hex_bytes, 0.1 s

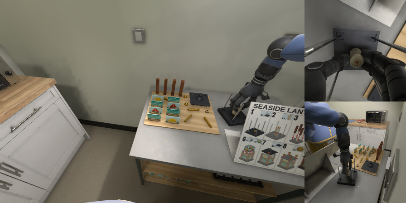R 530 523 511, -4 100 0, -99 -4 -14, 24, tips 0 -23 177, 15 22 178, -15 24 178. Base. Camera 612, 0 68 74, 100 1 0

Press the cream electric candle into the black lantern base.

800800800800800800D1E8007E880180082080280081F802800800800
